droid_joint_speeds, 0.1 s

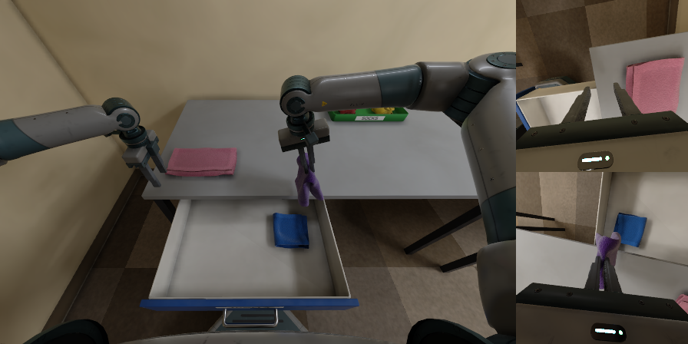R joints 99 28 -101 111 -89 99 -98, 545 -167 969, 1 -31 -95, 0 95 -31, 9. L joints 87 58 -95 106 86 -83 -42, 574 362 891, 0 0 -100, 100 0 0, 56. Torso joints 701. Base. Head 0 49. Camera 134 1 1423, 66 0 -75, 0 -100 0

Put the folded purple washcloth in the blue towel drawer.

[-0.01, 0.04, -0.02, 0.45, 0.01, 0.05, 0.34, 0.97, 0.00, 0.00, 0.00, 0.00, 0.00, 0.00, 0.00, 0.56, 0.000, 0.000, 0.000, 0.00, 0.00, 0.00]
